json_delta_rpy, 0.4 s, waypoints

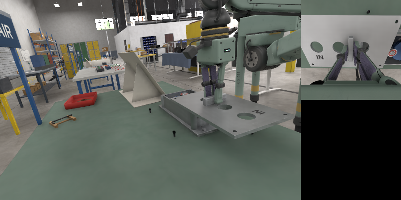R 662 21 988, 0 0 -100, -37 -93 0, 14. Base. Camera 1070 247 1139, -60 -74 -30, -75 65 -12

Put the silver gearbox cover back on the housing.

{"arm": {"position": {"x": -79.6, "y": -125.6, "z": 2.8}, "rotation": {"roll": -0.1, "pitch": 0.1, "yaw": -0.2}, "grip": 0.00}}
